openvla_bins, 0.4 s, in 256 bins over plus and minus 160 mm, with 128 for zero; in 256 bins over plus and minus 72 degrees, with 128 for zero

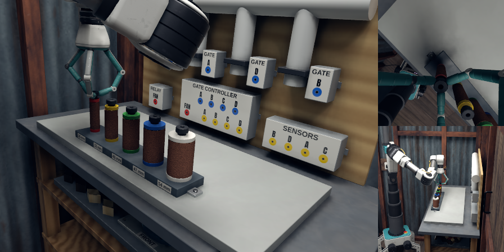R -253 -59 806, -8 94 32, 91 20 -36, 21, tips 0 -17 166, 14 8 167, -15 9 167. Base. Camera 1196, 7 -94 -32

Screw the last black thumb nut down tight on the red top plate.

128 127 128 130 98 118 35 128 124 130 134 130 130 122 132 130 128 128 128
